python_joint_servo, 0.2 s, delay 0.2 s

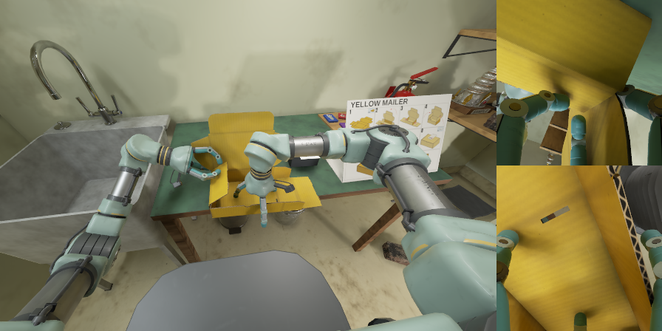R joints 85 30 -93 112 -132 104 109, 449 -97 13, 5 0 -100, -53 85 -3, 142, tips 0 -82 147, 72 41 146, -69 42 147. L joints 46 19 -24 83 -115 103 57, 541 26 106, -6 -93 -37, 59 26 -76, 39, tips 0 45 147, 17 -11 142, -15 -10 142. Torso joints 280. Base. Head -9 43. Camera 105 -10 520, 72 -11 -69, -15 -99 0
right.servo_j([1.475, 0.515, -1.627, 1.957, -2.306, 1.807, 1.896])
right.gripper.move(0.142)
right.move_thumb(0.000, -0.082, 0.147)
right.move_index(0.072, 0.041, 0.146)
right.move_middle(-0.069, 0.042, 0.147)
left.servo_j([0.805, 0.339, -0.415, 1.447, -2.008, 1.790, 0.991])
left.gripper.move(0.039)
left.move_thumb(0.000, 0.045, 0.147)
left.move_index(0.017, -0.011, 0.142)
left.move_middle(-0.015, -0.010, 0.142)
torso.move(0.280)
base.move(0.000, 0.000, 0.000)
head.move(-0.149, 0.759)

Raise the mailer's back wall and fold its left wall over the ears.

right.servo_j([1.447, 0.513, -1.636, 1.911, -2.277, 1.794, 1.860])
right.gripper.move(0.133)
right.move_thumb(0.000, -0.077, 0.149)
right.move_index(0.069, 0.040, 0.147)
right.move_middle(-0.065, 0.041, 0.149)
left.servo_j([0.839, 0.405, -0.623, 1.885, -2.524, 1.757, 1.434])
left.gripper.move(0.062)
left.move_thumb(0.000, 0.040, 0.146)
left.move_index(0.035, -0.020, 0.146)
left.move_middle(-0.034, -0.020, 0.146)
